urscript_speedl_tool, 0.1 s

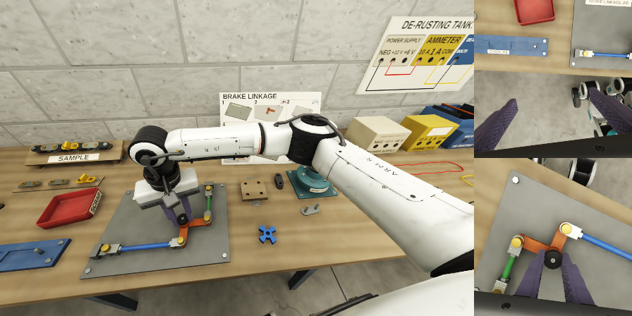R -157 431 234, 0 100 0, -93 0 -37, 29. L -442 203 61, 0 100 0, 96 0 29, 128. Base. Camera 1260, 0 65 76, 100 0 0

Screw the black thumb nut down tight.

speedl(in_tool([0.000, 0.000, 0.000, 0.01, 0.00, 0.17]), a=5) # right
rq_move(255) # right
speedl(in_tool([0.000, 0.000, 0.000, 0.00, 0.00, 0.00]), a=5) # left
rq_move(0) # left
set_base([0.000, 0.000, 0.00])
